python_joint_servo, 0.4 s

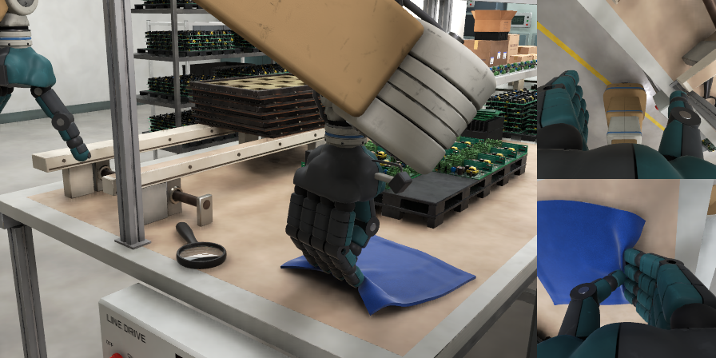R joints -1 55 92 -125 89 58, 376 -550 44, 0 2 -100, -55 83 1, 0, tips 0 -15 180, 43 7 184, 14 7 184, -14 7 184, -43 7 184. L joints 59 -12 53 1 -107 115, 616 -25 164, 0 0 -100, 0 -100 0, 156, tips 0 97 180, 43 -93 183, 14 -93 183, -14 -93 183, -43 -93 183. Torso joints 569. Camera -395 -387 395, 96 -7 -28, -7 -100 0
right.servo_j([-0.025, 0.956, 1.603, -2.174, 1.553, 1.004])
right.gripper.move(0.000)
right.move_thumb(0.000, -0.015, 0.180)
right.move_index(0.043, 0.007, 0.184)
right.move_middle(0.014, 0.007, 0.184)
right.move_ring(-0.014, 0.007, 0.184)
right.move_little(-0.043, 0.007, 0.184)
left.servo_j([1.023, -0.210, 0.918, 0.013, -1.861, 2.007])
left.gripper.move(0.156)
left.move_thumb(0.000, 0.097, 0.180)
left.move_index(0.043, -0.093, 0.183)
left.move_middle(0.014, -0.093, 0.183)
left.move_ring(-0.014, -0.093, 0.183)
left.move_little(-0.043, -0.093, 0.183)
torso.move(0.569)

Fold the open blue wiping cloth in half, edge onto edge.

right.servo_j([-0.019, 0.964, 1.593, -2.167, 1.551, 0.998])
right.move_thumb(0.000, 0.006, 0.169)
right.move_index(0.043, -0.003, 0.179)
right.move_middle(0.014, -0.003, 0.179)
right.move_ring(-0.014, -0.003, 0.179)
right.move_little(-0.043, -0.004, 0.179)
left.servo_j([1.022, -0.210, 0.920, 0.012, -1.861, 2.007])
